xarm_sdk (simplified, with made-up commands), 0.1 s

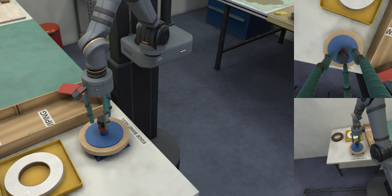R 296 -380 120, 1 0 -100, -55 -84 0, 61. Base. Camera 1052 -700 833, -66 45 -61, 56 83 0
arm.set_servo_cartesian([295.6, -380.0, 120.2, -180.0, -0.4, -33.2])
arm.set_gripper_position(405)
base.move(0.0, 0.0, 0.0)

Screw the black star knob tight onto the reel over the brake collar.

arm.set_servo_cartesian([295.6, -380.0, 126.2, -180.0, -0.4, -33.1])
